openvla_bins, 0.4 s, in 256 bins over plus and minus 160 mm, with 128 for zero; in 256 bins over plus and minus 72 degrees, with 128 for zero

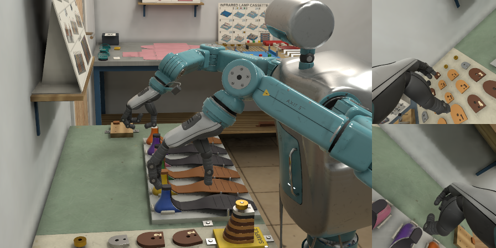R -145 17 1519, -2 95 32, -99 3 -14, 16, tips 17 25 107, 17 68 108, 7 44 74. L -5 105 919, -2 95 32, 99 -2 12, 80, tips 15 1 125, 24 -94 125, 7 -94 125. Base. Camera 602, 2 -95 -32

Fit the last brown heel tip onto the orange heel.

96 102 203 128 129 128 44 128 128 128 128 128 128 128 128 128 128 128 128 128 128 128 213 128 128 128 128 128 128 128 128 128 128 128 128
